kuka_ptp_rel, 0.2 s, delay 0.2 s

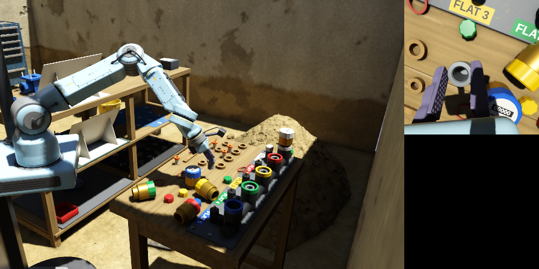R joints -19 64 -61 100 -63 -54 -63, 666 -188 97, 52 -13 -84, -23 -97 0, 30. Torso joints 583. Base. Camera 341 -1201 674, 25 88 -41, 97 -26 3

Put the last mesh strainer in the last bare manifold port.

PTP_REL {A1 5.39, A2 -0.40, A3 -0.51, A4 -2.92, A5 -1.49, A6 -2.90, A7 0.59}
GRIP(27.0)
SET_torso({t1 0.8})
